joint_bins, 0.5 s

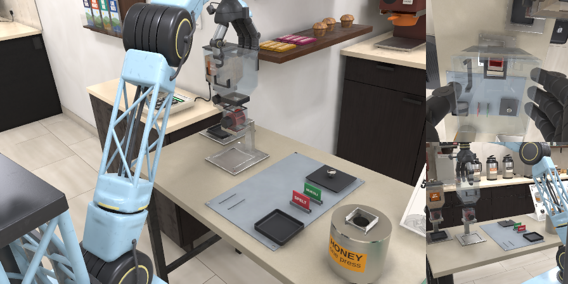R joints -5 25 17 57 -8 99 26, 736 173 379, 1 -1 -100, 99 -13 1, 98, tips 0 -65 176, 30 57 178, 0 57 178, -30 57 178. Torso joints 254. Base. Camera -205 -549 697, 66 59 -47, 64 -77 -6

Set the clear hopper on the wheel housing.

127 128 127 130 129 125 133 140 128 128 128 128 128 128 128 128 128 128 128 128 128 128 128 128
